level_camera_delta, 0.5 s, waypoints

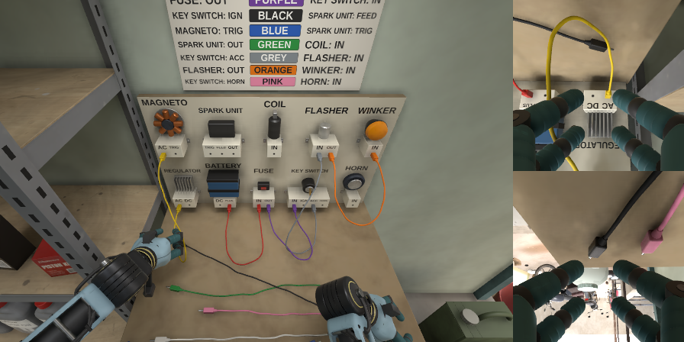R 313 629 185, 72 70 -1, 1 0 100, 23, tips 19 -20 131, 19 20 131, -19 19 131, -19 -20 131. L -237 563 373, 0 62 79, -100 0 0, 23, tips 19 19 131, 19 -20 131, -19 -20 131, -19 20 131. Base. Head 0 41. Camera 1501, 0 66 76, 100 0 0

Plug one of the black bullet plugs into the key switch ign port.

R508523501500499488499t500500500i500500500m500500500r500500500 L500500500500500500499t500500500i500499500m500500500r500501500 B500500500 E500500
